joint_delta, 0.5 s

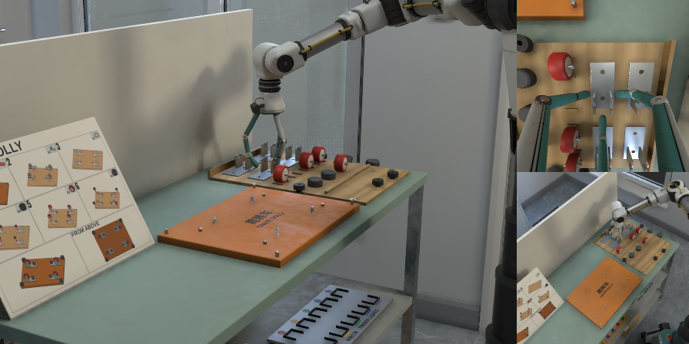R joints 37 85 -60 92 84 -68 82, 407 -650 37, -1 0 -100, 27 -96 0, 56, tips 0 -35 200, 30 17 200, -30 17 200. Torso joints 469. Base. Camera 1031 1456 636, -26 -93 -27, -96 27 0

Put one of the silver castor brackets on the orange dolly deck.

R500500500500500500500478t500512500i489494498m511494499 B500500500
